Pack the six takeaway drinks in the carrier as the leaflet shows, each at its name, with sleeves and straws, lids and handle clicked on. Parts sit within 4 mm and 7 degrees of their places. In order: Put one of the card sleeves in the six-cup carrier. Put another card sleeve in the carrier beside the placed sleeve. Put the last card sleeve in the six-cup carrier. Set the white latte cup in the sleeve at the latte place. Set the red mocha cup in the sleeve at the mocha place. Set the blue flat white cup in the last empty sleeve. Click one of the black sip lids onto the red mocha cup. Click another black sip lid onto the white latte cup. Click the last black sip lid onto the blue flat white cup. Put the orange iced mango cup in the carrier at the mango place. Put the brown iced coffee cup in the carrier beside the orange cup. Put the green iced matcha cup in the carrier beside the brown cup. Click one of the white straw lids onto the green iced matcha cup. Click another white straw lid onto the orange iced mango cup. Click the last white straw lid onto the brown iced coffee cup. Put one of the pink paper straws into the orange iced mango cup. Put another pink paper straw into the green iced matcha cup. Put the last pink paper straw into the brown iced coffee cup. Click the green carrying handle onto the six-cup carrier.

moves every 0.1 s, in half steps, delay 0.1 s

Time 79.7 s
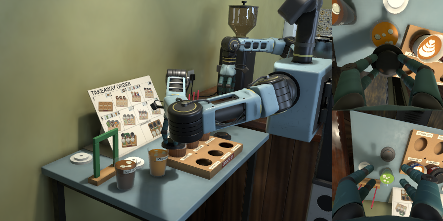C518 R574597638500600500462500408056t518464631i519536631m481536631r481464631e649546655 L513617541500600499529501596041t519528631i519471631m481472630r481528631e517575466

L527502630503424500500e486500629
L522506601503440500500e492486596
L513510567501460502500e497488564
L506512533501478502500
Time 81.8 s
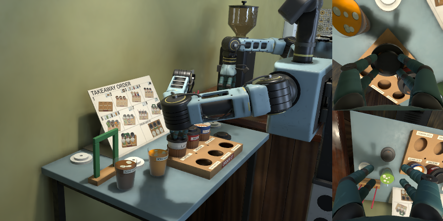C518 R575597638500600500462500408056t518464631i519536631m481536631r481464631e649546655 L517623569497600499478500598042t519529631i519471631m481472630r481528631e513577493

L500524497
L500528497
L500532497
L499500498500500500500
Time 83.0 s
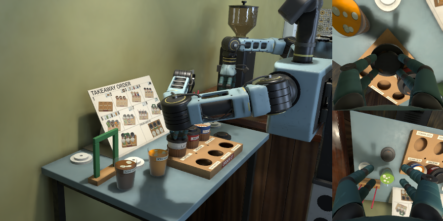C518 R574597638500600500462500408056t518464631i519536631m481536631r481464631e649546655 L517623569497600499478500598043t519529631i519470631m481471630r481528630e513577493

L500494497
hold
hold
hold
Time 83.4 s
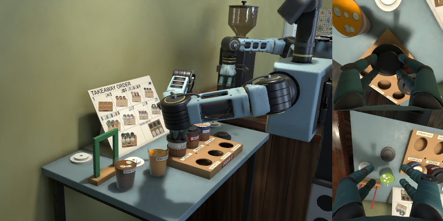C518 R574597638500600500462500408056t518464631i519536631m481536631r481464631e649546655 L517623568497600499478501598043t519529631i519470631m481472630r481528631e513577493

hold
R502516499 L502500499t500498500i500504500m500503500r500497500
R503534497 Lt500501500i500499500m500499500r500501500
R502562496 Lt500502500i500497500m500498500r500502500
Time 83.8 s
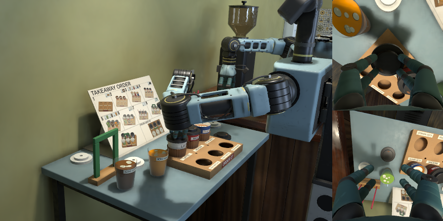C518 R574598638500600500462500408056t518464631i519536631m481536631r481464631e649546655 L517623568497600499478501598043t519529631i519471631m481471631r481529631e513577493

R502584496 L502496499t500504500i500496500m500496500r500504500
R502596496 L502484499t500511500i500489500m500489500r500511500
R503596497 L499470496t500521500i500479500m500478500r500522500
R503580497 L491464482i500482500m500481500r500519500
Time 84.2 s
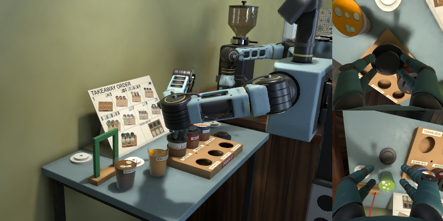C518 R574611638500600500462500408056t518464631i519536631m481536631r481464631e649549655 L517622569497600499478501598057t519537631i519464631m481465631r481535631e513577493

R503560497 L477468462500502500500t499511500
R502536496 L457478430500504497500m500495500
L437486402502506496500
L425494384502506496500
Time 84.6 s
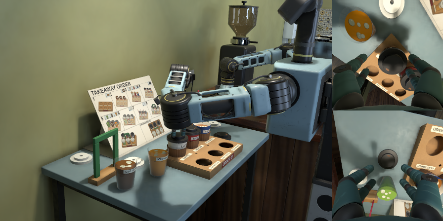C518 R575621638500600500462500408056t518464631i519536631m481536631r481464631e648553656 L513617562498600499480500598087t518552631i519449631m481449631r481551631e513575489

L425498381500506497500
L436504400500504497500
L454506427
L473506457499502498500
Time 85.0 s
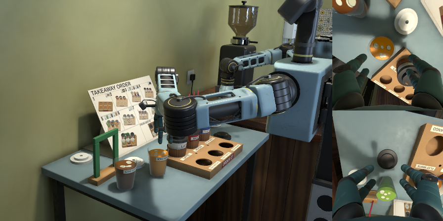C518 R575621638500600500462500408056t518464631i519536631m481536631r481464631e648553656 L502617545500600501483499598087t518552631i519449631m481449631r481551631e515573471

hold
hold
hold
L502500499
hold
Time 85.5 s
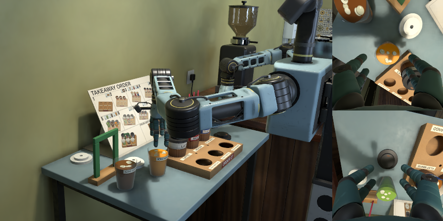C518 R575621638500600500462500408056t518464631i519536631m481536631r481464631e648553656 L499617541500600500483500599087t518552631i519449631m481449631r481551631e516573467

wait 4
R500520497e493498501
R502546499e488506502
R502582499e478516502
R503606497500502500500e474526503
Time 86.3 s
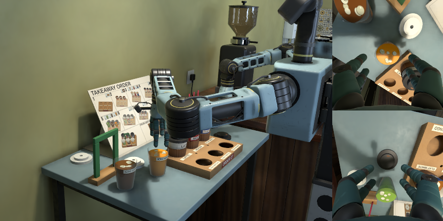C518 R574624638500600500462500408056t518464631i519536631m481536631r481464631e647553656 L499618541500600500483500599087t518552631i519449631m481449631r481551631e516573467

R503612497
R503602497
R503580497
R503556497
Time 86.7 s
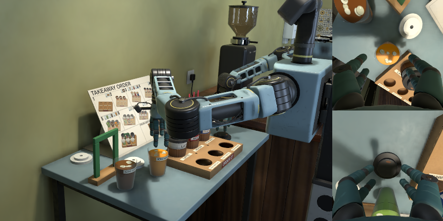C518 R575641638501600500461500408056t518464631i519536631m481536631r481464631e643557657 L499618541500600500483500599087t518552631i519449631m481449631r481551631e516573467

R503532497
R503514500
hold
hold
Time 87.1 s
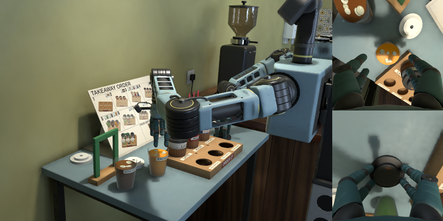C518 R575648638500600500461500408056t518464631i519536631m481536631r481464631e641560657 L499618541500600500483500599087t518552631i519449631m481449631r481551631e516573467

hold
Rt500511501i500489501m500489500r500511501
Rt500503500i500496500m500495499r500504500
Rt500505499i500492499m500491498r500508499
hold
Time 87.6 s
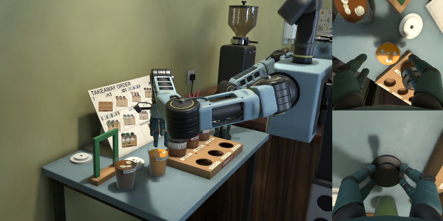C518 R575648638500600500461500408048t518468631i519532631m481533631r481467631e641560657 L499618541500600500483500599087t518552631i519449631m481449631r481551631e516573467

R502502499t500506500i500491499m500491499r500510499
Rt500505500r500509499
Rm500492499
hold
R502492499
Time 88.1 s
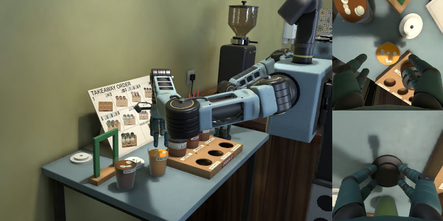C518 R575648638500600500461500408042t518470631i519528631m481530631r481470631e641560657 L499618541500600500483500599087t518552631i519449631m481449631r481551631e516573467

R502470499
R499440498
R496404495
R487378487e512462498
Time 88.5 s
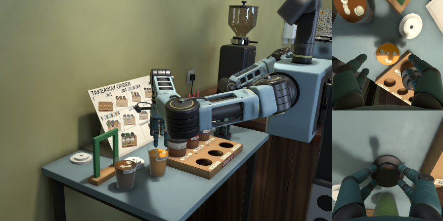C518 R574643638500600500461500408041t518471631i519528631m481529631r481470631e642559657 L499618541500600500483500599087t518552631i519449631m481449631r481551631e516573467

R474368474e492452496
R456378458e458450493
R434404440e427454489
R415434422e399464483
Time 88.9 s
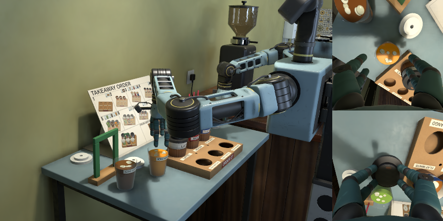C518 R570623634500600500461500408040t518471631i519528631m481529631r481470631e643552656 L499618541500600500483500599087t518552631i519449631m481449631r481551631e516572467

R401464408498498501500e378472472
R398486405e374482465
R406498411
R425504429
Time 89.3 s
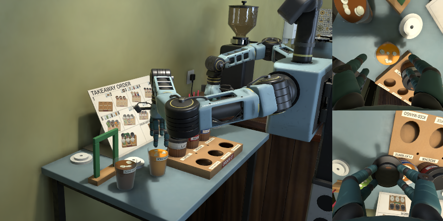C518 R554617620500600500461500408040t518471631i519527631m481529631r481471631e625547652 L499618541500600500483500599087t518552631i519449631m481449631r481551631e516573467

R451510452
R473512473
hold
R497506497
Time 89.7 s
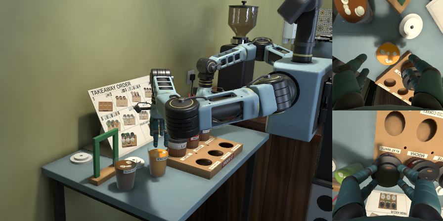C518 R546618612500600500461500408040t518471631i519527631m481529631r481470631e613547647 L499618541500600500483500599087t518552631i519449631m481449631r481551631e516572467

hold
hold
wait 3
R503500500500502500500
R504504499500506497500
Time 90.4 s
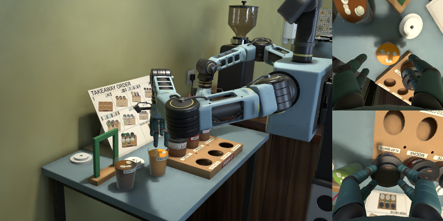C518 R546619612500600500462500408041t519471631i519528631m481529631r481470631e612547647 L499618541500600500483500599087t518552631i519449631m481449631r481551631e516572467

R503508497
R503512497500506497500
R502514499
R503516500
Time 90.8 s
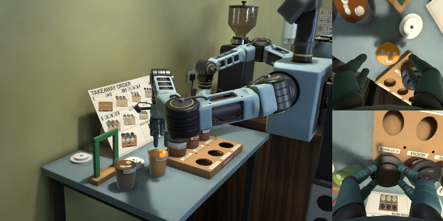C518 R546620612501600500459500409041t519471631i519528631m481529631r481470631e612548647 L499618541500600500483500599087t518552631i519449631m481449631r481551631e516572467

R503516500
R503516500
R503514500
R503514500
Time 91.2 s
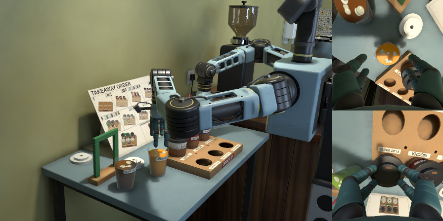C518 R546623612501600500458501409041t519471631i519528631m481529631r481470631e611549647 L499618541500600500483500599087t518552631i519449631m481449631r481551631e516572467

R504514499
R504520499
R503524500
R503528500
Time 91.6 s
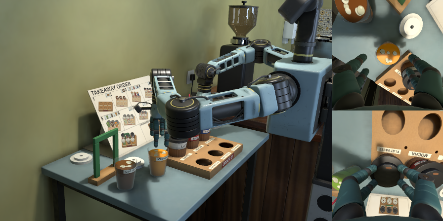C518 R546624612501600500458500409041t519470631i519528631m481529630r481469631e611549647 L499617541500600500483500599087t518552631i519449631m481449631r481551631e516572467

R503532500
R501500502500500500500
hold
hold
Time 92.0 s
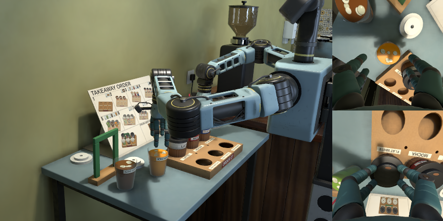C518 R546624612501600500458501409042t519470631i519527630m481529630r481469631e611550647 L499618540500600500483500599087t518552631i519449631m481449631r481551631e516572467

hold
hold
hold
R504496499
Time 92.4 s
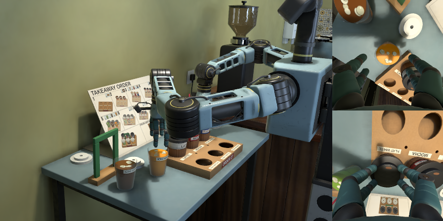C518 R546624612501600500458500409042t519470631i519528631m481529630r481469631e611550647 L499618541500600500483500599087t518552631i519449631m481449631r481551631e516573467

R504492499
hold
hold
hold
